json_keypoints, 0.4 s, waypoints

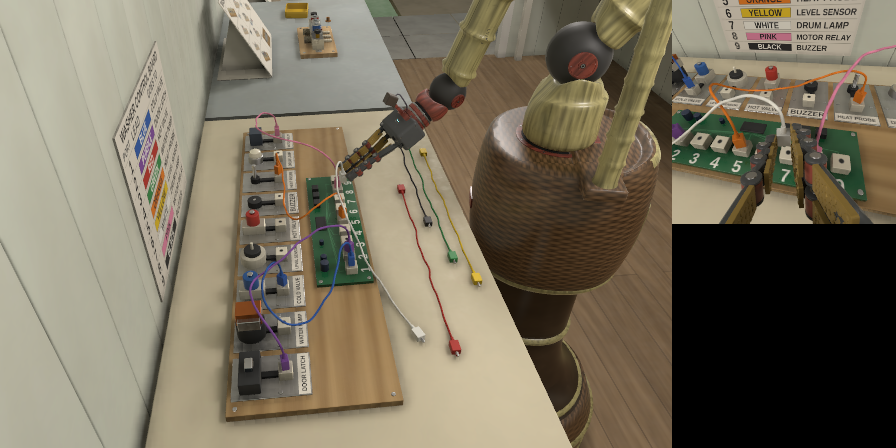R 487 98 109, 73 39 -56, 46 -89 -2, 16. Base. Camera 348 1179 807, 13 -78 -62, -99 -15 -1
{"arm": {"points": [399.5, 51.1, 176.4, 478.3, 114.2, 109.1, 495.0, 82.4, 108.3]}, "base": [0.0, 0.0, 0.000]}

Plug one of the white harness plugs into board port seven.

{"arm": {"points": [408.1, 59.9, 162.5, 493.0, 110.1, 93.4, 501.4, 91.9, 93.3]}, "base": [-0.1, 0.1, 0.000]}
